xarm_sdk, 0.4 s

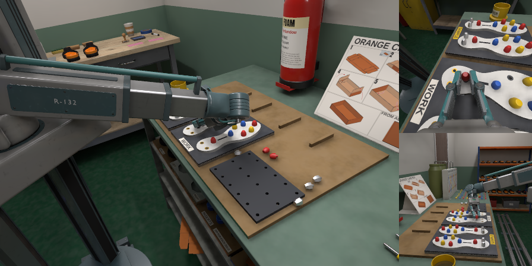R 309 460 63, -80 30 -53, 35 94 0, 17. Base. Camera 740 -208 525, -46 70 -54, 87 47 -12
arm.set_servo_cartesian([308.6, 459.9, 63.4, -179.8, -58.0, 159.4])
arm.set_gripper_position(152)
base.move(0.0, 0.0, 0.0)

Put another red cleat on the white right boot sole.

arm.set_servo_cartesian([309.4, 459.5, 54.3, -179.8, -58.0, 159.4])
arm.set_gripper_position(0)
base.move(0.1, 0.0, 0.0)
